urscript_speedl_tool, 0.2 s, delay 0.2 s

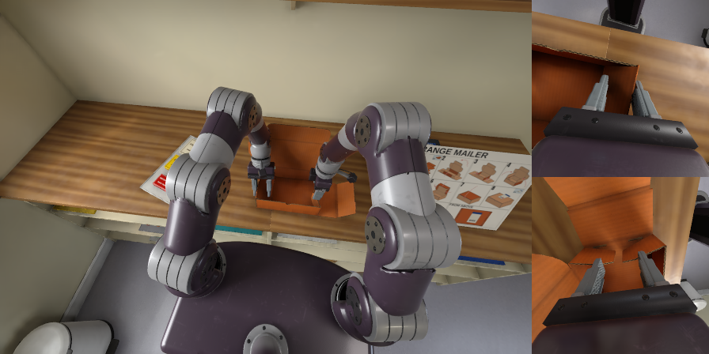R 198 707 393, 0 100 1, -17 1 -99, 60. L -13 724 389, 2 89 -46, -99 7 10, 43. Base. Head 12 58. Camera 789, 0 85 53, 100 0 0

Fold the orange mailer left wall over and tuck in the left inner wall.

speedl(in_tool([0.002, -0.002, 0.001, 0.00, 0.00, 0.00]), a=5) # right
rq_move(88) # right
speedl(in_tool([-0.020, 0.036, 0.044, -0.20, 0.01, 0.01]), a=5) # left
rq_move(202) # left
set_base([0.000, 0.000, 0.00])
set_head([0.00, 0.00])
